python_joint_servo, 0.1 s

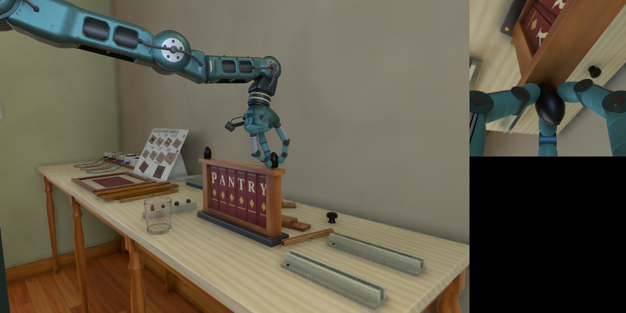R joints -31 70 21 -8 -110 -17, 608 302 240, 27 21 -94, 64 69 34, 22, tips 0 -17 152, 17 10 152, -18 10 153. Torso joints 826. Base. Camera 600 -591 364, -11 99 -13, 99 11 -2
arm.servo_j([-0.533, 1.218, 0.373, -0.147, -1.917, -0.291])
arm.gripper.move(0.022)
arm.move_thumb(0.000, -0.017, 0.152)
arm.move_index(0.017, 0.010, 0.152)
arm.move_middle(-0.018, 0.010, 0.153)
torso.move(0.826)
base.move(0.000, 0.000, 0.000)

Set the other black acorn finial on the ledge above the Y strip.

arm.servo_j([-0.515, 1.240, 0.321, 0.122, -1.885, 0.263])
arm.gripper.move(0.006)
arm.move_thumb(0.000, -0.004, 0.146)
arm.move_index(0.001, 0.000, 0.143)
arm.move_middle(0.000, -0.002, 0.142)
